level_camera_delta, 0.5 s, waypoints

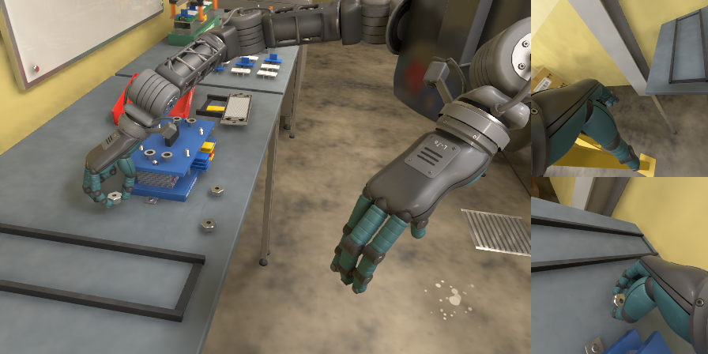R -273 499 644, 1 100 0, -87 1 -49, 21, tips 14 29 124, 24 62 124, 6 67 125, -10 43 56. L 146 304 324, 0 100 0, 85 0 53, 96, tips 15 12 123, 21 -106 124, 4 -106 125, -12 -107 122. Base. Camera 533, 3 56 83, 100 -5 0

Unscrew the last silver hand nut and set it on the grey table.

R500518501500505501506t500496500i500504501m500503500r500500500 L500500500
